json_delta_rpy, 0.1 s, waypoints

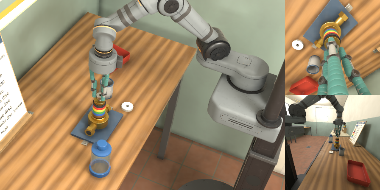R 554 241 171, 0 0 -100, 8 100 0, 27. Camera 17 1475 1394, 21 -71 -67, -92 -38 12

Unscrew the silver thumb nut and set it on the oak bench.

{"arm": {"position": {"x": -13.1, "y": 5.3, "z": 20.0}, "rotation": {"roll": 0.5, "pitch": -0.1, "yaw": -0.7}, "grip": 0.18}}
